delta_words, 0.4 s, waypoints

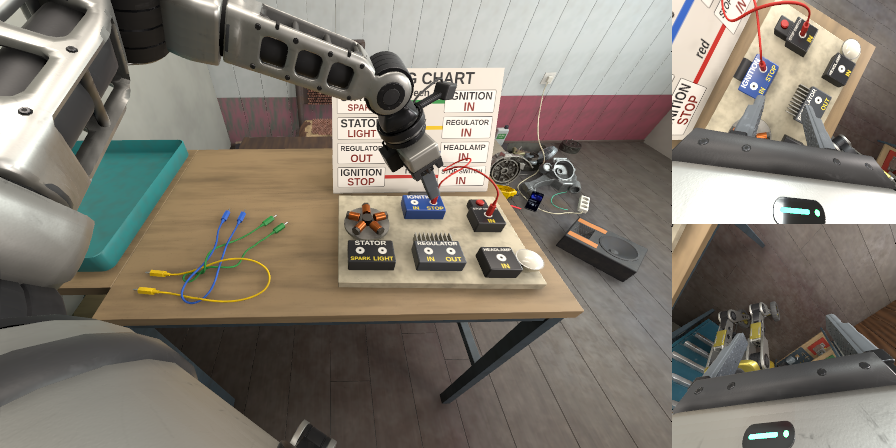R 422 149 -38, 0 100 0, 88 0 -48, 110. L 164 307 409, 48 87 15, 28 1 -96, 52. Base. Head 29 46. Camera 473, 0 72 70, 100 0 0

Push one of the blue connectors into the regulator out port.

R right 0 L left 86 up 10 away 7 tipnear 2 cw 21 tipleft 14 B500500500 E499500
